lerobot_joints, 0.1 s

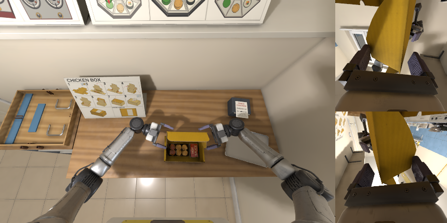R joints 14 45 -47 84 134 -78 53, 337 -194 185, -32 94 -9, -91 -33 -24, 94. L joints 11 19 -39 85 108 -75 69, 342 0 183, -35 -93 -9, 90 -36 24, 94. Torso joints 612. Base. Head 0 69. Camera 216 0 885, 36 0 -93, 0 -100 0
{"right_j1.pos": 14.1, "right_j2.pos": 44.5, "right_j3.pos": -47.2, "right_j4.pos": 84.3, "right_j5.pos": 134.1, "right_j6.pos": -78.1, "right_j7.pos": 52.9, "right_grip.pos": 100, "left_j1.pos": 11.2, "left_j2.pos": 18.6, "left_j3.pos": -39.3, "left_j4.pos": 84.9, "left_j5.pos": 108.4, "left_j6.pos": -74.8, "left_j7.pos": 69.4, "left_grip.pos": 100, "t1.pos": 611.8, "forward.pos": 0.0, "left.pos": 0.0, "turn_left.pos": 0.0, "pan.pos": 0.1, "tilt.pos": 68.8}

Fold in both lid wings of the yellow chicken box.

{"right_j1.pos": 14.9, "right_j2.pos": 44.4, "right_j3.pos": -48.8, "right_j4.pos": 84.8, "right_j5.pos": 134.7, "right_j6.pos": -76.2, "right_j7.pos": 52.8, "right_grip.pos": 77, "left_j1.pos": 11.4, "left_j2.pos": 17.8, "left_j3.pos": -39.7, "left_j4.pos": 84.6, "left_j5.pos": 107.9, "left_j6.pos": -74.3, "left_j7.pos": 69.6, "left_grip.pos": 77, "t1.pos": 612.3, "forward.pos": 0.0, "left.pos": 0.1, "turn_left.pos": 0.0, "pan.pos": 0.1, "tilt.pos": 68.8}
